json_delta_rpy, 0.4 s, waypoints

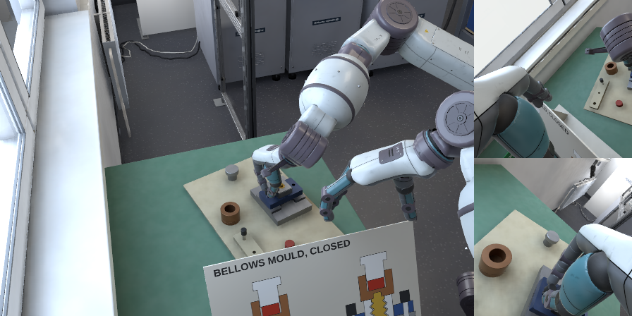R 813 -25 88, 0 -1 -100, 61 -80 1, 2, tips 22 42 153, 25 72 155, 9 56 79. L 602 273 344, 0 0 -100, -100 0 0, 119, tips 21 14 152, 30 -130 154, 6 -130 154. Camera 728 901 998, 13 -75 -65, -99 -14 -4

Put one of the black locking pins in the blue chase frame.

{"right": {"position": {"x": -0.1, "y": -0.2, "z": -10.3}, "grip": 0.00, "thumb": {"thumb_x": 2.4, "thumb_y": 9.8, "thumb_z": -2.5}, "index": {"index_x": 1.2, "index_y": -9.4, "index_z": -3.2}, "middle": {"middle_x": 0.0, "middle_y": 0.0, "middle_z": -0.1}}, "left": {"position": {"x": -0.1, "y": 0.0, "z": -0.2}}}
